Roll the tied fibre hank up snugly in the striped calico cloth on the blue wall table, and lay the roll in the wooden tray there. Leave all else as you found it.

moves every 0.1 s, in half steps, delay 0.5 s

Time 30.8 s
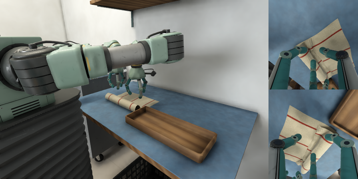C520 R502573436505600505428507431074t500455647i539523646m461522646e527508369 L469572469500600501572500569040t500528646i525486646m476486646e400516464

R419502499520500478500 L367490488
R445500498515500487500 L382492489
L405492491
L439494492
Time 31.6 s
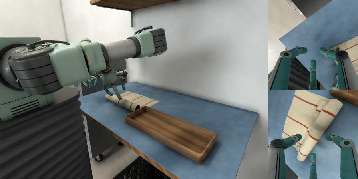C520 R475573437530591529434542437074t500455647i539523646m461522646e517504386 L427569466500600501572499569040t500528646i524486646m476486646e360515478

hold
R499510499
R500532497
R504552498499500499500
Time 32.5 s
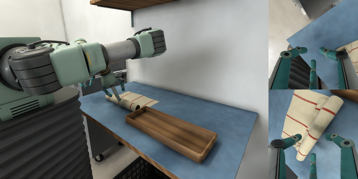C520 R474575437530591530434542438074t500455647i539523646m461522646e516505387 L422568465500600500572500569040t500528646i524486646m476486646e353515479

R557460553
R560468556
R564480557m500500501
R566494559
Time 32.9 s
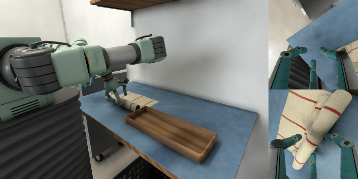C520 R478582440531591529435542437074t500455647i539523647m461523646e517511387 L422568465500600500572500569040t500528646i524486646m476486646e353515479

R564506557
R558514552
R545504539
R525476523m499502500
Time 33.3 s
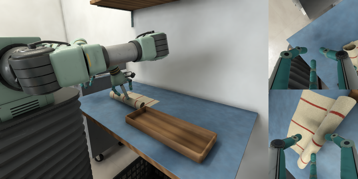C520 R485577447531591529435542437074t500455647i539523646m461523646e518508384 L422568465500600500572500569040t500528646i524486646m476486646e353515479

R494460495
R460462463m500501500
R439482443
R434496439
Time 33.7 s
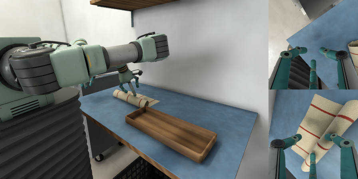C520 R495576457530591529434542437073t500455647i539522646m461521647e519509384 L422568465500600500572500569040t500528646i524486646m476486646e353515479

R450502451m500499500
R469502469
hold
hold
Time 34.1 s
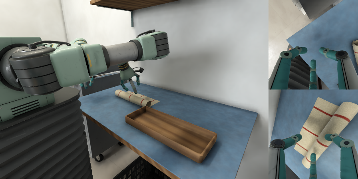C520 R496573457531591529435542437074t500455647i539522647m461523647e518507384 L422568465500600500572500569040t500528646i524486646m476486646e353515479

hold
hold
hold
hold
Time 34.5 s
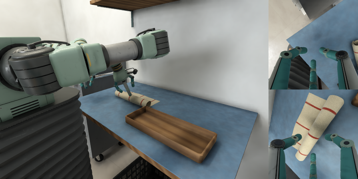C520 R488573450531590529435543437074t500455647i539522647m461522647e519506383 L422568465500600500572500569040t500528646i524486646m476486646e353515479

R501522501t500497500i502501500m498501500
R504544504t500489500i509505500m491505500e499526507
R512560511i509505500
R520552519
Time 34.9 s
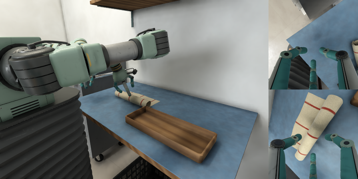C520 R488573449531591529435542437074t500455647i539522647m461522647e519506383 L422568465500600500572500569040t500528646i524486646m476486646e353515479

R532522530
R542488540
R550464546
R556458552
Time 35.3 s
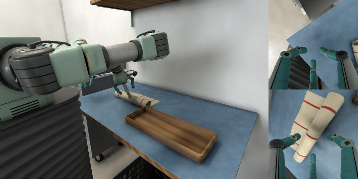C520 R488577450531591529434542437084t500449647i543525647m456525647e519508384 L422568465500600500572500569040t500528646i524486646m476486646e353515479

R561466554
R563476559
R566490559
R566502559i501500500m500501500
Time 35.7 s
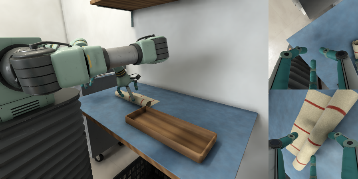C520 R493581455531591529435542437094t500445647i547528647m452527647e518511385 L422568465500600500572500569040t500528646i524486646m476486646e353515479

R563512556
R553512549i500501500
R532488530
R506462505m499502500
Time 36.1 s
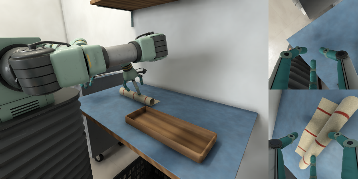C520 R502575464530591529434542437094t500445647i548527646m452527647e518509385 L422568465500600500572500569040t500528646i524486646m476486646e353515479

R468458470
R440478441
R433516434
R444546445
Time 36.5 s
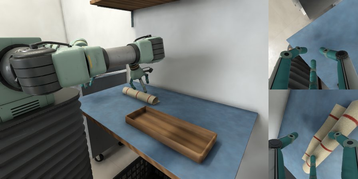C520 R512577473530591529434542437094t500444647i548527646m452527647e516511389 L422569465500600500572500569040t500528646i524486646m476486646e353515479

R471562473m500499500
R497560497
R522528520
R538494535
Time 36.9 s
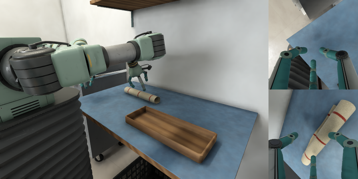C520 R508572469531591529435542437095t500444647i548527646m452528647e516508387 L422568465500600500572500569040t500528646i524486646m476486646e353515479

R548466545
R554458550
R560464556
R564474557m501500500
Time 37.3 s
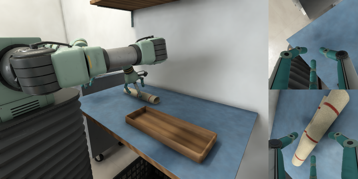C520 R503581465531591529435542437095t500444647i548527646m451528647e517512386 L422568465500600500572500569040t500528646i524486646m476486646e353515479

R564488560
R566500559
R563512556
R557516550
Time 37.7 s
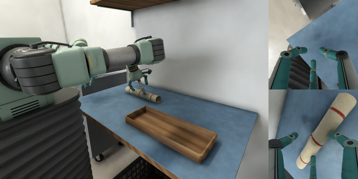C520 R511577472531591529435542437095t500444647i548528646m451528647e516512388 L422568465500600500572500569040t500528646i524486646m476486646e353515479

R539494534500500500500m500502500
R518468516497500503500
R487466485486500515500
R460482460474500528500
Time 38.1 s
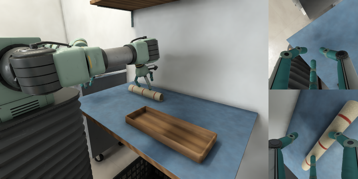C520 R521575481530591529434542437095t500444647i549527646m452526646e512512393 L422568465500600500572500569040t500528646i524486646m476486646e353515479

R446502450467500535500
R449512452469500534500
R463508466
R480504481489500512500
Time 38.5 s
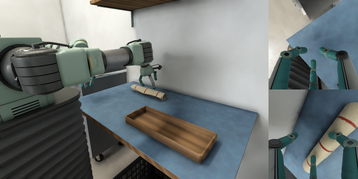C520 R527574487529591528434541437095t500444647i548528646m452528646e506515399 L422569465500600500572500569040t500528646i524486646m476486646e353515479

hold
hold
hold
hold
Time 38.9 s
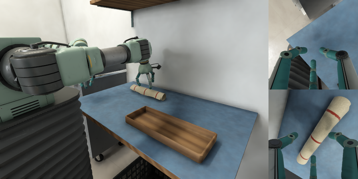C520 R520574480513598513429519432095t500444647i548528646m452528646e503512402 L422568465500600500572500569040t500528646i524486646m476486646e353515479

hold
hold
R498498493
hold
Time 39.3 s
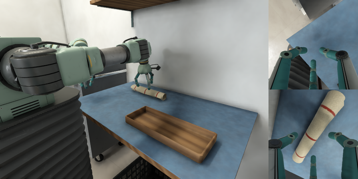C520 R518575479510599510428514432095t500444647i548528646m452528646e502512403 L422568465500600500572500569040t500528646i524486646m476486646e353515479

hold
hold
hold
R497516497500502500500t500504500i495497500m504497500
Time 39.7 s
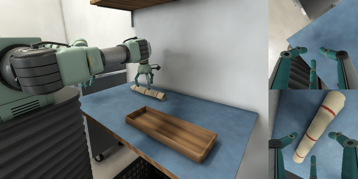C520 R518575479510599510428514432095t500444647i548528646m452528646e502512403 L422568465500600500572500569040t500528646i524486646m476486646e353515479

R497536497
R497556497500504500500t500504500i496498500
R499562499t500501500i497499500m503498500
R500556500t500508499i489494499m511494499
R500546497t500503500i496498500m504498500
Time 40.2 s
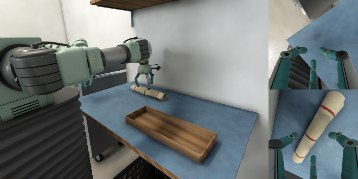C520 R518575478510599510428514432095t500444647i548528646m452528646e503512402 L422568465500600500572500569040t500528646i524486646m476486646e353515479

R498528496t500501500i502501500m498501500
R498514496
Rt500498500
hold
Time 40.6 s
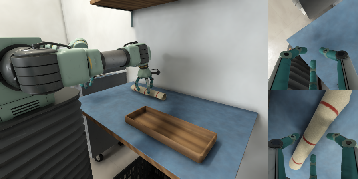C520 R518582479510599509427514433086t500448647i544525646m456525646e502517403 L422568465500600500572500569040t500528646i524486646m476486646e353515479

hold
hold
hold
hold
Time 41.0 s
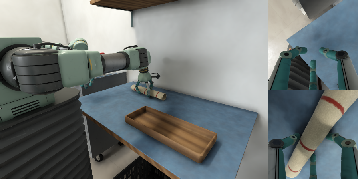C520 R518589479510599509427514433082t500451647i542524646m458524646e502521403 L422568465500600500572500569040t500528646i524486646m476486646e353515479

R496496496
hold
hold
R498496496
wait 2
Rt500508500i493496500m507496500
Rt500512500i490494500m511494500
Rt500512500i490494500
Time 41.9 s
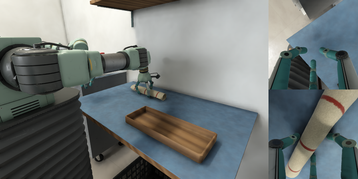C520 R518588479510599509427514433084t500450646i543525646m457525646e502521403 L422568465500600500572500569040t500528646i524486646m476486646e353515479

Rt500504500i497498500m503498500
Rt500507499i492495499m508495499
Rt500514497i485490496m515490496
Rt500519495i480487493m520487493
Rt500520495i482488494m518487494
R498488496t500520495i486488495m515488495
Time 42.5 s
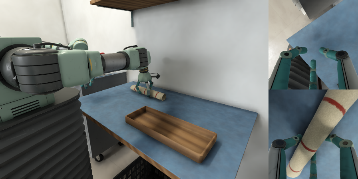C520 R518588479510599509427514433067t500458647i535521646m465521646e502521403 L422568465500600500572500569040t500528646i524486646m476486646e353515479

R498476496t500521495
R498454496i490489496
R498430493i490489495m511487495
R498404485t500521494
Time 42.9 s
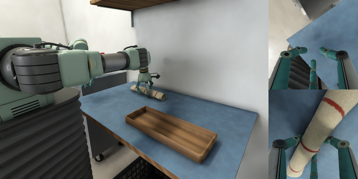C520 R518589479510599509427514433056t500459647i527519645m472520645e502521403 L422568465500600500572500569040t500528646i524486646m476486646e353515479

R500386470500498500500i490488495
R504386443
R507406408
R511436374
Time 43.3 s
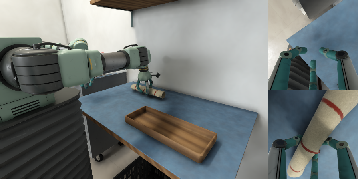C520 R518585479510599509427514433050t500460647i522519644m478520644e502519403 L422568465500600500572500569040t500528646i524486646m476486646e353515479

R514466349500498500500
R516484340
R514494335
R513496334499498501500
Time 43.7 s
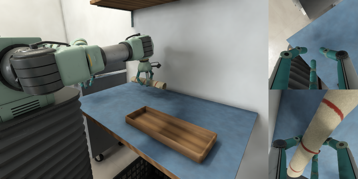C520 R519569474510599510428514432049t500460647i521519644m478520644e506509399 L422568465500600500572500569040t500528646i524486646m476486646e353515479

R513496334
R511496333499498501500
R513496334
R513498334
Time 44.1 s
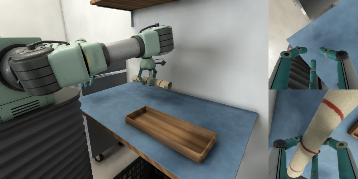C520 R521563455511599510428515432049t500460647i521519644m478520644e521503379 L422568465500600500572500569040t500528646i524486646m476486646e353515479

R514496335499498501500
R514498335
R514496335
R511506344499498499500
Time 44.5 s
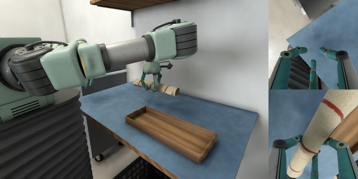C520 R524563430510599510429514432049t500460647i521519644m478520644e531503354 L422568465500600500572500569040t500528646i524486646m476486646e353515479

R509518361
R507536389499498499500
R503548421
R501544452
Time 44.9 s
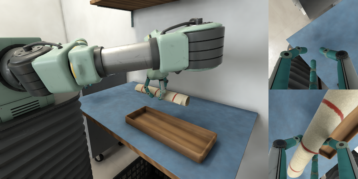C520 R527563400510599510429514431049t500460647i521519644m478520644e533506328 L422568465500600500572500569040t500528646i524486646m476486646e353515479

R499528475
hold
hold
hold
